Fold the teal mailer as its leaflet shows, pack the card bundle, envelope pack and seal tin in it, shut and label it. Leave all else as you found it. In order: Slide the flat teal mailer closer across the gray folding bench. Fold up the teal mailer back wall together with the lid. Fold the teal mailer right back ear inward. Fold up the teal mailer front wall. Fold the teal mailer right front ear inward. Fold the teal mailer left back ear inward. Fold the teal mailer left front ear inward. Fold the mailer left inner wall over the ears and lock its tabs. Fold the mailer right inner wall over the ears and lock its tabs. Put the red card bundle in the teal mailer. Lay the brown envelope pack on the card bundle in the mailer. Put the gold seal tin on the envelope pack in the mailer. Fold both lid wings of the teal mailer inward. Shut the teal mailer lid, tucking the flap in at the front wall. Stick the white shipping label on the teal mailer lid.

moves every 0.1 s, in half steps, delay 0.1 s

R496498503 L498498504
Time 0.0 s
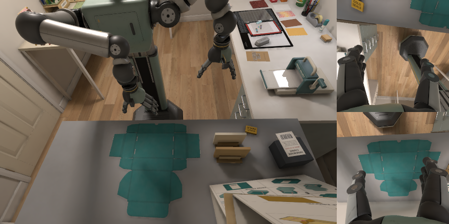C556 R451657360500600501600500498126t500425645i523574647m500574647r477574647e383565384 L540641390500600499400500502126t500576645i523426647m500426647r477426647e561551461

B498504499
B493514498
B486528496
B480540494
B477547493
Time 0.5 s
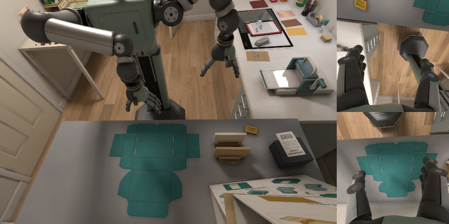C556 R456658363500600501600500497126t500425645i523574647m500574647r477574647e388565387 L546641392500600500400500503126t500576645i523426647m500426647r477426647e567551463

B476548493
B477546493
B481538493
R488500497 B487527495
B495512498
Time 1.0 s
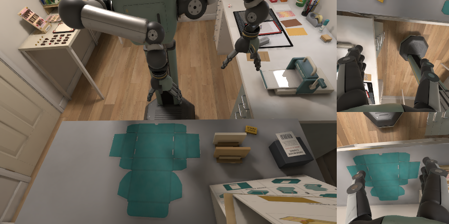C556 R480657375499600501600501494126t500425645i523574647m500574647r477574647e411565400 L571642402499600499400499506126t500576645i523426647m500426647r477426647e591551470

hold
L490496498
hold
hold
hold
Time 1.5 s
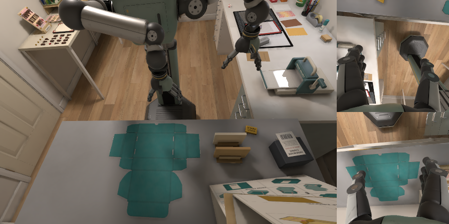C556 R479658374500600501600500494126t500425645i523574647m500574647r477574647e413565401 L570641401500600500400500506126t500576645i523426647m500426647r477426647e594551471

hold
hold
hold
hold
hold
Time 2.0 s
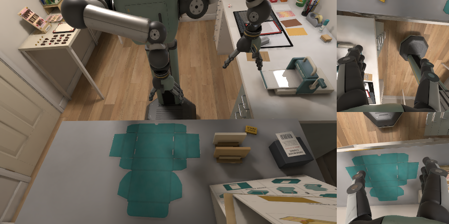C556 R480657374500600501600500494126t500425645i523574647m500574647r477574647e414565401 L571641401500600500400500506126t500576645i523426647m500426647r477426647e594551471

E489504
E468513
E447521
E443523
E459516
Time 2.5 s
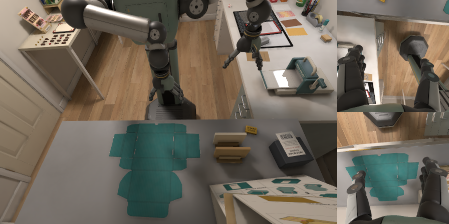C556 R481657375500600501600501494126t500425645i523574647m500574647r477574647e414565401 L571641401499600500400499506126t500576645i523426647m500426647r477426647e594551471

hold
hold
hold
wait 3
R498496502
R498488502e504490501 L497488504e501490496
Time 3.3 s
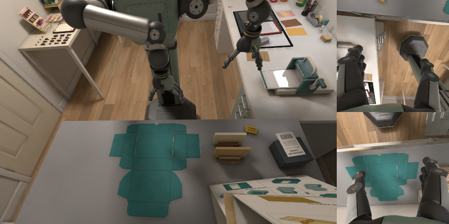C556 R481657375500600501600500494126t500425645i523574647m500574647r477574647e414565401 L571641401499600500400499506126t500576645i523426647m500426647r477426647e594551471

R497472504e504476499 L497472504e501474496
R497460504e504464499 L498460502e501462496
R497460504e504462499 L497460504e501460494
R498470502e504472499 L497468504e501470494
R498486502 Le501486496
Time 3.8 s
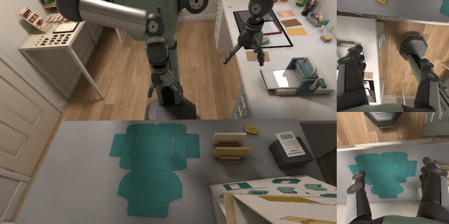C556 R481650375500600501600500494126t500425645i523574647m500574647r477574647e414558401 L571634401500600499400500506126t500576645i523426647m500426647r477426647e594544471

L500496502
hold
L498496502
R497498504
hold
Lt500504498i500495498m500495498r500495498
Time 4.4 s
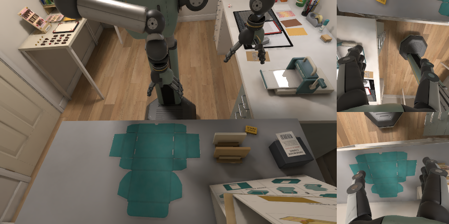C556 R481648375500600501600500494126t500425645i523574647m500574647r477574647e414556401 L571632401499600500400499506126t500576645i523426647m500426647r477426647e594542471

Lt500514492i500486493m500486493r500486493
Lt500522484i500479487m500479487r500479487
Lt500523482i500480487m500480487r500480487
Lt500518485i500483487m500483487r500483487
Li500489492m500489492r500489492
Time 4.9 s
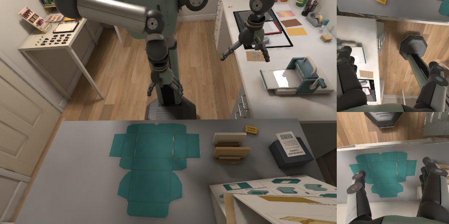C556 R481648374500600501600500494126t500425645i523574647m500574647r477574647e414556401 L571632401499600500400499506126t500594632i523406635m500406635r477406635e594542471

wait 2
Lt500501499
Rt500495498i500505498m500505498r500505498
Rt500486491i500515492m500515492r500515492
Rt500478484i500523486m500523486r500523486
Rt500476481i500522485m500522485r500522485
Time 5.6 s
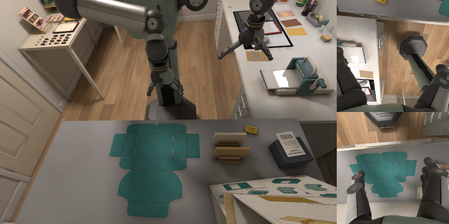C556 R481648374500600501600500494126t500421643i523578645m500578645r477578645e414556401 L571632401499600500400500506126t500602625i523397629m500397629r477397629e594542471

Rt500482485i500517487m500517487r500517487
hold
Ri500505496m500505496r500505496
hold
R496500501t500502501i500498501m500498501r500498501 Lt500498502i500502501m500502501r500502501
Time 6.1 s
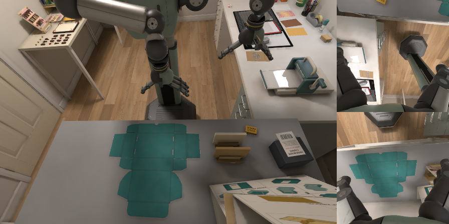C556 R481648374500600501600500494126t500398625i523600630m500600630r477600630e414556401 L571632401499600500400499506126t500602625i523397629m500397629r477397629e594542471

R488506496498496498500t500505505i500493504m500493504r500493504e494496501 Lt500494505i500506504m500506504r500506504
R476516488497492495500t500509508i500489507m500489507r500489507e478498499 Lt500491508i500510506m500510506r500510506
R457526475495488493500t500511510i500488508m500488508r500488508 Lt500488510i500512507m500512507r500512507
R441538463494484489500t500512509i500488508m500488508r500488508 Lt500488509i500511507m500511507r500511507
R430548455492480487500t500512509i500490507m500490507r500490507 Lt500488509i500510507m500510507r500510507
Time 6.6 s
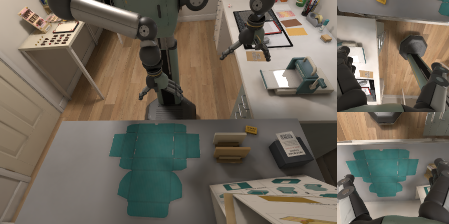C556 R474653370503600498600497502126t500406633i523590637m500590637r477590637e408557401 L571632401499600499400499506126t500594633i523408635m500408635r477408635e594542471

R424552452492478487500t500512508i500490506m500490506r500490506 Lt500488508i500511507m500511507r500511507
R424552452490478486500t500511507i500490506m500490506r500490506 Lt500489507i500512507m500512507r500512507
R428550453490478486500t500511507i500488505m500488505r500488505e431530503 Lt500489506i500512506m500512506r500512506
R426552452490478486500t500510504i500489503m500489503r500489503 Lt500490504i500511504m500511504r500511504
R425550450490478488500t500510503i500490502m500490502r500490502 Lt500491503i500510503m500510503r500510503
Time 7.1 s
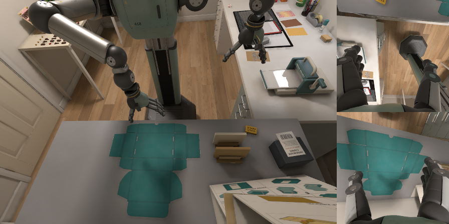C556 R455668356517598493596485523126t500421643i523574646m500574646r477574646e386565400 L571632401499600500400499506126t500579643i523424645m500424645r477424645e594542471

R425552450492478489500t500509501i500491500m500491500r500491500 Li500509501m500509501r500509501
R426552452492478487500t500505500i500490500m500490500r500490500 Lt500496501i500510501m500510501r500510501
R426552452490478486500t500504500i500489500m500489500r500489500 Lt500496500i500511500m500511500r500511500
R425552450490478486500t500505500i500489500m500489500r500489500 Lt500494500i500511500m500511500r500511500
R427552450490478486500t500508500i500489500m500489500r500489500e469556505 Lt500491500i500511500m500511500r500511500
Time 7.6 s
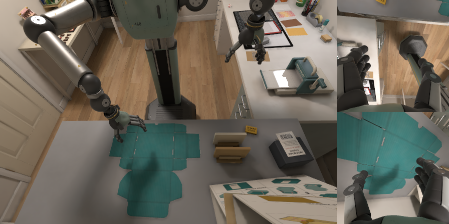C556 R435683342531595490587476544110t500431645i523559647m500559647r477559647e371576402 L571632401499600500400499506113t500570645i523439647m500439647r477439647e594542471

R428550453490478486500t500511500i500488500m500488500r500488500e475564504 Lt500490500i500511500m500511500r500511500
R428550455492480489500t500511500i500488500m500488500r500488500 Lt500490500i500512500m500512500r500512500
R436544458491482491500t500511500i500488500m500488500r500488500 Lt500491500i500512500m500512500r500512500
R454532469493486493500t500510500i500489500m500489500r500489500 Lt500491500i500512500m500512500r500512500
R471520481495490495500t500510500i500495500m500495500r500495500 Lt500490499i500510500m500510500r500510500
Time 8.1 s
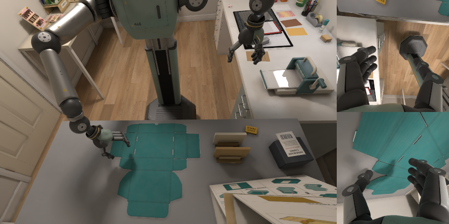C556 R417696329543590490574471561080t500444645i523542647m500542647r477542647e366591402 L571632401500600500400500506084t500558645i523456647m500456647r477456647e594542471

R487506492t500511500i500495500m500495500r500495500 Lt500489500i500505500m500505500r500505500
Rt500511500 Lt500489500i500504500m500504500r500504500
R499498504t500511500 Lt500489500
Rt500501500 Lt500489500
R498500502500500498500t500509499i500494499m500494499r500494499 Lt500496499i500504499m500504499r500504499
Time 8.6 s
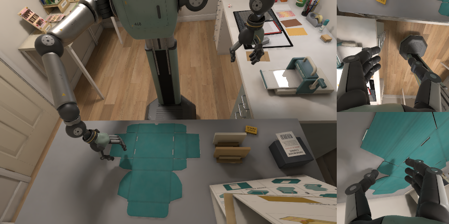C556 R415698327545589490571471564060t500458645i523536647m500536647r477536647e367594402 L571632401499600500400500506063t500544645i523464647m500464647r477464647e594542472

Rt500502500i500499500m500499500r500499500 Lt500500499i500501500m500501500r500501500
Rt500505500i500501500m500501500r500501500 L497498504t500499500
Rt500502500 L499496506t500497500i500500501m500500501r500500501
Ri500502500m500502500r500502500 L499496506t500489499i500505499m500505499r500505499
Lt500499500i500499500m500499500r500499500
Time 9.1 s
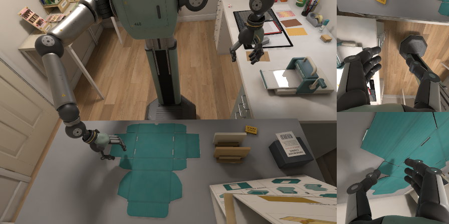C556 R414698327546588490571470564055t500462645i523535646m500535646r477535646e367595402 L571632402499600499400500506057t500540645i523465647m500465647r477465647e594542472

Lt500498500i500499500m500499500r500499500
Lt500502500
Lt500501500
L500500502500496502500i500499500m500499500r500499500
L500502500497488504500
L503506496497482508500
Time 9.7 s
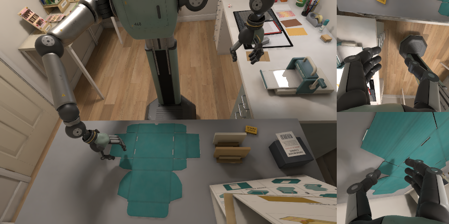C556 R414698327546588490571470564056t500462645i523536646m500536646r477536646e367595402 L571632402499600500400499505054t500537645i523465647m500465647r477465647e594542472

L503510494496474512500
L503514492496468516500
L502518488495462519500
L498522486499456522500
L495528483500450524500e530560503
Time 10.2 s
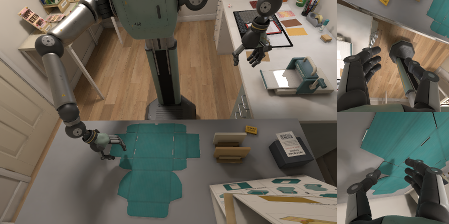C556 R414698327546588490571470564056t500462645i523536646m500536646r477536646e367595402 L572636399487599494403486479055t500537645i523465647m500465647r477465647e600551475

L490532476502446529500e531572499
L482536471505446531500e528578490
L473540467509444532500e525582482
L463540462513446532500e522586473
L454540457519448535500e518588462
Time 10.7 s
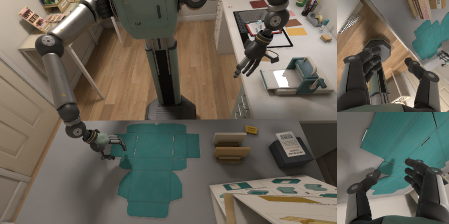C556 R415698327546589490571470564056t500462645i523536646m500536646r477536646e367595402 L568646391465593487433465434055t500537645i523465647m500465647r477465647e607570475

L441544450523448536500e510588449
L433540449527450533500e503580440
L423536446532454531500e495574430
L415532444534458528500e488564423
L411528446535462522500e481552414
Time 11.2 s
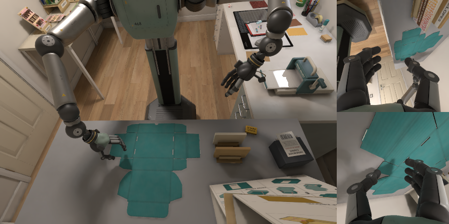C556 R415698327545589490571471564056t500462645i523536646m500536646r477536646e367594402 L551657377443581485484472406055t500537645i523465647m500465647r477465647e609592461

L407522447536464516500e474540409
L405518449537466512500e466528404
L408512451535470507500e462510407
L416508457534472503500e457502408
L423504460531472497500e455492414
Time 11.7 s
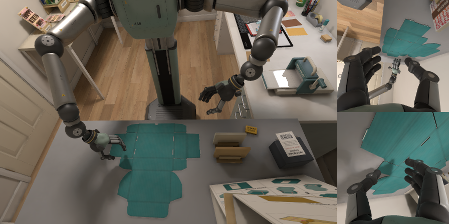C556 R414698327545589490571471564056t500462645i523536646m500536646r477536646e367594402 L526664362435576493518506402055t500537645i523465647m500465647r477465647e601601437

L431502463530474492500e450482419
L441498465524474490500e453470426
L448496468522474489500e453466434
L460494472518476489500e456464447
L470494473512478486500e459464453
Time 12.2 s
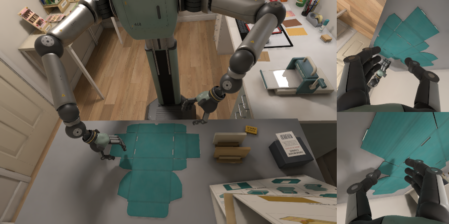C556 R414698327546589490571470564056t500462645i523536646m500536646r477536646e367594402 L508665351442581498543528414055t500537645i523465647m500465647r477465647e589595417

L477492476510480485500e460468459
L481490477508482489500e465472466
L487492482505486491500e470476473
L492494487503488492500e473480480
Re504510499 L495494493503492494500e484486485
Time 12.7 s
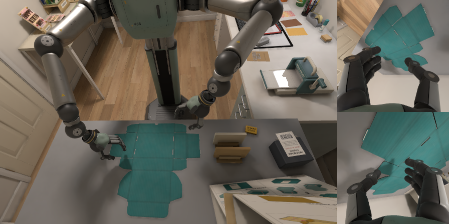C556 R414698327546588490571470564056t500462645i523536646m500536646r477536646e367594402 L502663343451587496560530426055t500537645i523465647m500465647r477465647e580586408

L496496497
L500498500
hold
hold
hold
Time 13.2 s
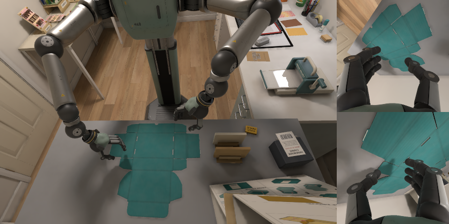C556 R414698327546588490571470564056t500462645i523536646m500536646r477536646e367595402 L502663342454589496564530429055t500537645i523465647m500465647r477465647e578584406

hold
L497510491
L495526479
L492546460
R500498502 L492564444
L493578442
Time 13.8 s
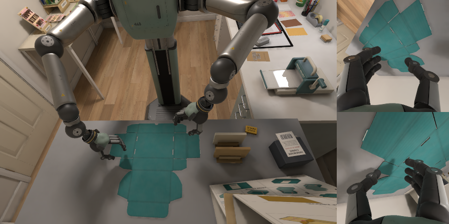C556 R414698327546589490571470564056t500462645i523536646m500536646r477536646e367595402 L501670335454589496563530429055t500537645i523465647m500465647r477465647e570589401

L493588450
L498590463498498500500
L504588474
L504568484
L501542492
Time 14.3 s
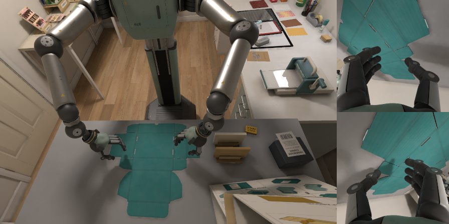C556 R414698327546588490571470564056t500462645i523536646m500536646r477536646e367595402 L500692324454589496564530429055t500537645i523465647m500465647r477465647e559599395

L502520498
L500504502
hold
hold
hold
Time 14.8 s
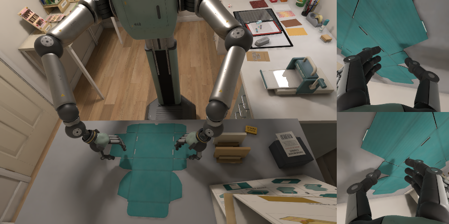C556 R414698327546588490571470564056t500462645i523536646m500536646r477536646e367595402 L501698322454589495564529429055t500537645i523465647m500465647r477465647e556603394

hold
L502498502
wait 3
R499506504 L500506502
R501516506 L500516500
R501524508 L500526500
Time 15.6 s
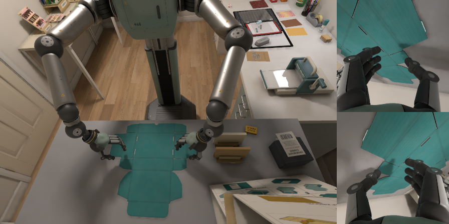C556 R414699327546588490571470564056t500462645i523536646m500536646r477536646e367595402 L501699322454589495564529429055t500537645i523465647m500465647r477465647e556603394

R501530508 L500530502
R501528508 L497528504
R501522506 L499522504
R499514504 L501516504
R499508504 L501510504
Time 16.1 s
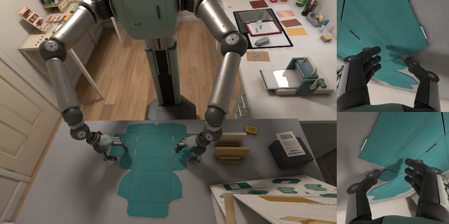C556 R415706328546588490571470564055t500463645i523536646m500536646r477536646e368600402 L501706322454589495564529429054t500537644i523465647m500465647r477465647e552607393

L499508506502500500500
L499508506t500502501
hold
Lt500503502
R501506506t500498500
R502506510t500498501 L498506510t500504502
R502504514t500498501 L500506516t500505501
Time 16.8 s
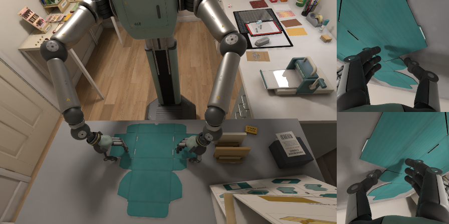C556 R414706328545589489571472564054t500464645i523536646m500536646r477536646e368600402 L501706321455589494564528428053t500535645i523465647m500465647r477465647e552608393

R500504524t500498501 L500504526e512496502
R498502536 L500504536
R498502552 L500502553
R496502562 L498502562
R494502568 L495502570
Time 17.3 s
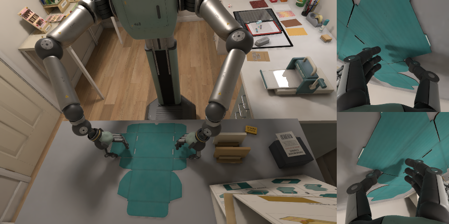C556 R414706334545589489571472564056t500462645i523536646m500536646r477536646e362598405 L500706327455589494564528428057t500539645i523465647m500465647r477465647e559606396

R493502574t500501500 L495502574
R493504574 L495502574t500499500
R493504574e456508536 L495502574
R493502570 L495502570t500498500
R494502564 L495502562
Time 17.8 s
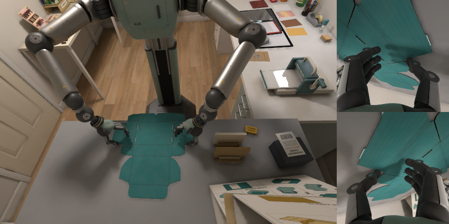C556 R413706352545588489571471564056t500462645i523536646m500536646r477536646e349597414 L499706346454589495564529429057t500540645i523465647m500465647r477465647e573606404

R497502548 L497502548t500497500
R497502534 L497502534
R499502520t500501500 L499502518
Lt500498500
hold
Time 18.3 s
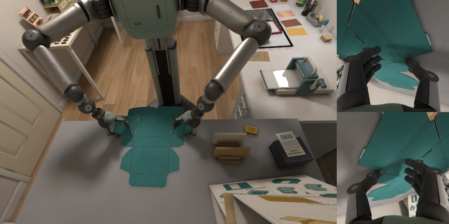C556 R412706362545588490571471564056t500462645i523536646m500536646r477536646e342597420 L498706356454589495564529429055t500538645i523465647m500465647r477465647e578607408

hold
R501502504
L501500504t500499499
R503502505 L503500507
R505502507 L505500507500500500500
R505502509
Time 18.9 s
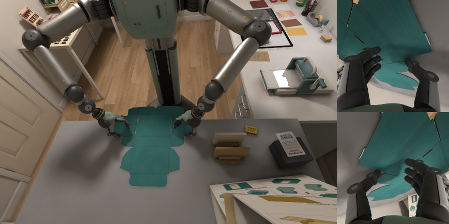C556 R412706362545589490571471564055t500463645i523536646m500536646r477536646e342597420 L498706357454589495564529429054t500536645i523465647m500465647r477465647e578607408

R505502509 L503498507
hold
hold
R501502506 Lt500501501
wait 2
R500494502 L500490498e495490493
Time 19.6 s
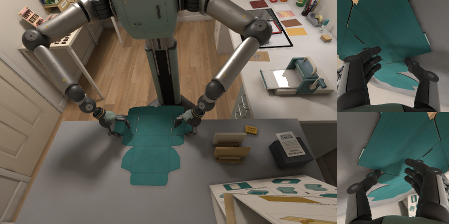C556 R413706363545589490571471564055t500463645i523536646m500536646r477536646e342597420 L499706357454589495564529429054t500536645i523465647m500465647r477465647e579606409

R501484496 L500480498500498500500t500501500
R500468484503504494500 L495470507503492496500
R498460473506508489500 L487468520505484491500
R496462463512516477500 L471476544509474483500
R495468453517526468500 L460486565512464477500
